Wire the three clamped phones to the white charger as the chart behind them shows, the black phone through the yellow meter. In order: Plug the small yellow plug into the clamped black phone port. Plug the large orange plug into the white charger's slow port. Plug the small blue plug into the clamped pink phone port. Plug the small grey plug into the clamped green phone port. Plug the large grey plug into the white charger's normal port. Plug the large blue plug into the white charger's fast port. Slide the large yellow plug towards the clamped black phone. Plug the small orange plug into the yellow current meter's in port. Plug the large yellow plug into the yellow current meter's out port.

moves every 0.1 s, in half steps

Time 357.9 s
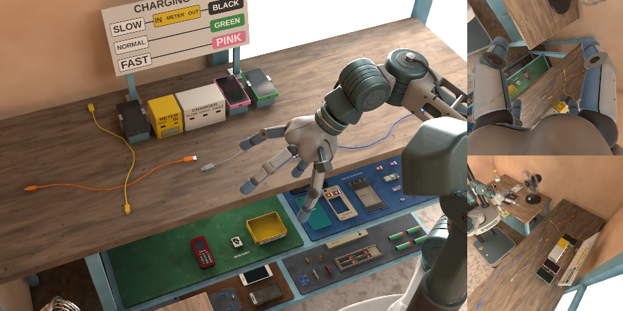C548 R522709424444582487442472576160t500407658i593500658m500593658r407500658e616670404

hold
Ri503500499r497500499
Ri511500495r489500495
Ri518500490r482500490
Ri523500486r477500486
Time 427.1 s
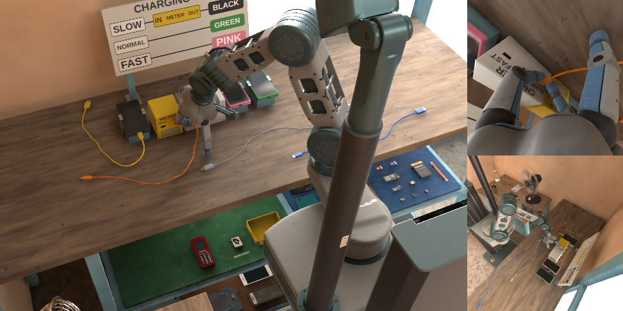C548 R474769527482591537409498459009t500487656i605500652m500515657r399500654e533663478

hold
hold
hold
R497504510
R499502498t500517490i496500502m500471481r503500501
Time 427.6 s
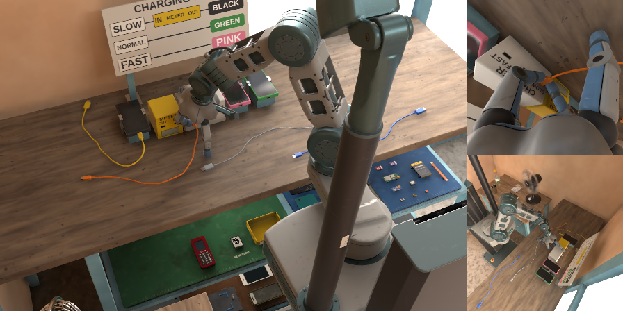C548 R474769527482591537409498459009t500487656i604500653m500515657r399500654e533663478

R499502496t500506497i499500500m500490495r501500500
Rt500499500i501500499m500501500r499500500
Rt500497500m500503500r499500500
Ri500500501
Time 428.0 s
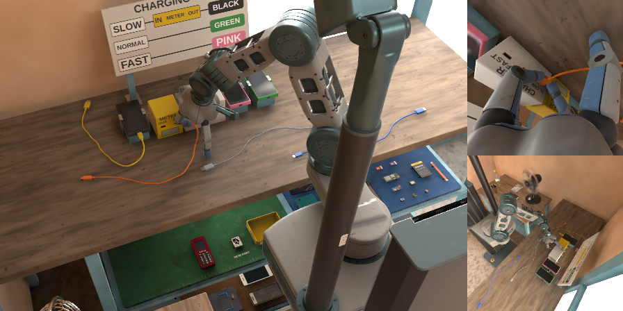C548 R474769527482591538409498460014t500485656i604500652m500518658r398500654e533662478

hold
R499502496i501500500
R499502498i502500499
R500492494
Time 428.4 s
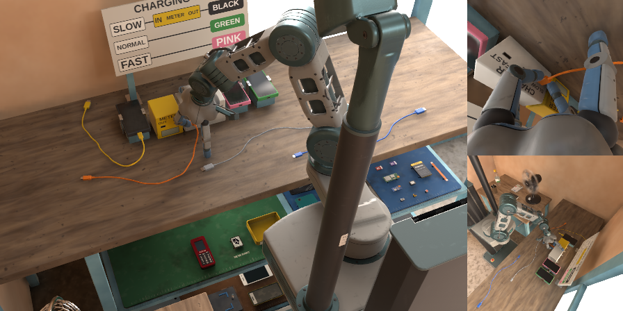C548 R474769527482591538409498460016t500484656i604500653m500519658r398500654e533662478

R502474488500500500500
R511454474499496498500t500499500i500500499m500501500
R528442461500492496500i503500498m500502500r496500498
R554452462501478491500t500497501i509500494r488500492
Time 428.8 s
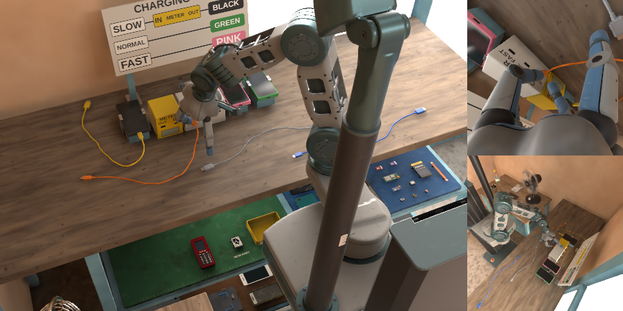C548 R477761522482591537410499457017t500483656i606500652m500519658r397500654e541659473

R581476476502458484500i513500491r487500491
R602498492503444480500t500497501i511500492r487500491
R608506496502440478500i509500493r488500491
R607506494501438476500i507500494r491500493
